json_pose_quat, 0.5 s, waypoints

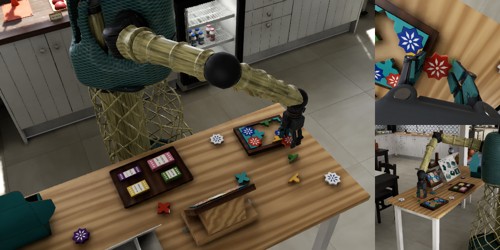R 772 -168 859, 0 0 -100, 74 -68 1, 63. Base. Camera 757 -1415 2134, -25 67 -70, 95 29 -6
{"arm": {"position": [0.772, -0.168, 0.859], "rotation": [0.003, 0.916, 0.402, 0.001], "gripper": 0.063}, "base": [0.000, 0.000, 0.000]}

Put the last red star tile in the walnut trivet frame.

{"arm": {"position": [0.717, -0.073, 0.859], "rotation": [0.000, 0.887, 0.461, 0.002], "gripper": 0.051}}
